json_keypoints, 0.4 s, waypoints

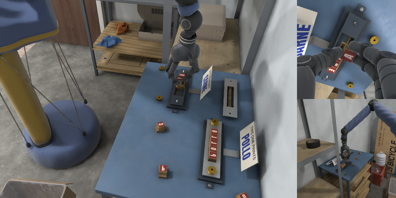R 522 -711 106, -2 5 -100, -95 31 4, 14, tips 0 -18 176, 15 13 177, -15 22 179. Base. Camera 35 -1345 761, 33 63 -70, 88 -47 -1
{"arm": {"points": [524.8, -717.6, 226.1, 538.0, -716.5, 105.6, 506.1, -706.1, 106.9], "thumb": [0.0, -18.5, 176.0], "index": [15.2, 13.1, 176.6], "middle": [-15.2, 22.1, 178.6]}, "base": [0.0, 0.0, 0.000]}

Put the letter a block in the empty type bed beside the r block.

{"arm": {"points": [537.2, -708.4, 186.9, 544.9, -705.5, 66.8, 525.6, -698.9, 67.4], "thumb": [0.0, -8.8, 172.3], "index": [15.2, 10.5, 175.9], "middle": [-15.2, 9.1, 174.6]}}
